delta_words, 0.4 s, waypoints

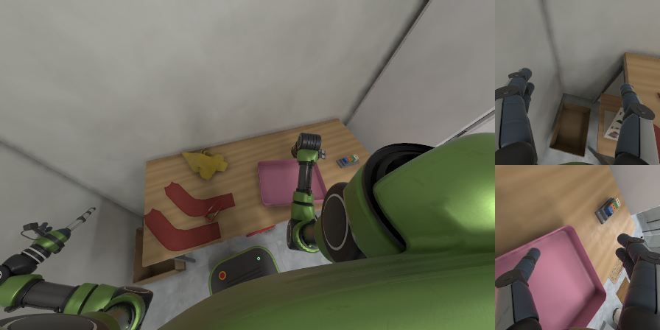R 328 692 507, 64 72 26, 77 -56 -31, 116, tips 0 -67 146, 12 66 146, -12 66 146. L -689 649 176, -39 51 76, 89 2 45, 126, tips 0 75 145, 12 -74 147, -12 -74 147. Base. Camera 821, 0 84 55, 100 0 0

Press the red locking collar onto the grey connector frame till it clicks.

R left 170 up 11 near 55 tipnear 4 ccw 32 tipleft 6 close 1t500501500i500500501m500499501 L right 0 tipaway 0 B500500500
